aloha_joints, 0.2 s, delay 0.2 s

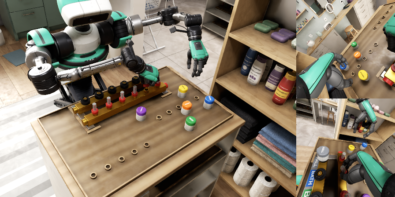R joints 115 19 -81 88 110 -66 9, 481 120 973, -29 9 -95, 41 91 -4, 17, tips 16 30 125, 23 61 125, 6 63 126, -10 42 58, -21 41 53. L joints 136 70 -97 98 97 -73 11, 575 307 1023, 0 -1 -100, -94 33 0, 47, tips 15 -16 124, 24 -78 125, 6 -78 125, -10 -40 66, -21 -39 59. Torso joints 131. Base. Camera 1216 -487 1707, -57 49 -66, 60 80 6
[2.382, 1.223, -1.690, 1.717, 1.699, -1.276, 0.186, 0.49, 0.015, -0.016, 0.124, 0.024, -0.078, 0.125, 0.006, -0.078, 0.125, -0.010, -0.040, 0.066, -0.021, -0.039, 0.059, 1.999, 0.336, -1.410, 1.535, 1.922, -1.147, 0.159, 0.18, 0.016, 0.030, 0.125, 0.023, 0.061, 0.125, 0.006, 0.063, 0.126, -0.010, 0.042, 0.058, -0.021, 0.041, 0.053, 0.131, 0.000, 0.000, 0.000]

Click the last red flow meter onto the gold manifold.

[2.380, 1.224, -1.692, 1.717, 1.699, -1.274, 0.186, 0.50, 0.016, -0.015, 0.124, 0.024, -0.079, 0.125, 0.006, -0.078, 0.125, -0.010, -0.040, 0.066, -0.021, -0.039, 0.060, 1.888, 0.259, -1.337, 1.302, 2.136, -1.285, 0.021, 0.02, 0.015, 0.034, 0.124, 0.023, 0.061, 0.125, 0.006, 0.058, 0.124, -0.010, 0.041, 0.060, -0.021, 0.040, 0.054, 0.132, 0.000, 0.000, 0.000]
